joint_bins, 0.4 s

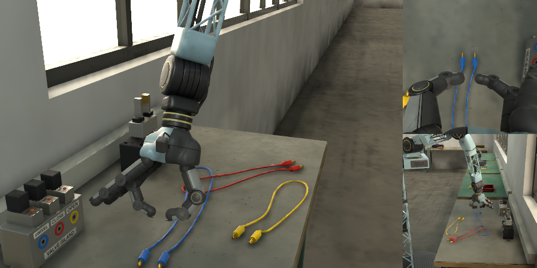R joints 49 71 18 105 28 16 -57, 585 -205 75, 17 41 -90, 97 -24 7, 20, tips 0 -23 158, 30 125 157, 0 21 160, -30 124 157. Torso joints 852. Camera 499 535 514, 1 -94 -34, -100 -1 0

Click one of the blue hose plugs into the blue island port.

131 138 131 127 128 119 126 33 128 128 128 128 128 128 128 128 128 128 128 128 128
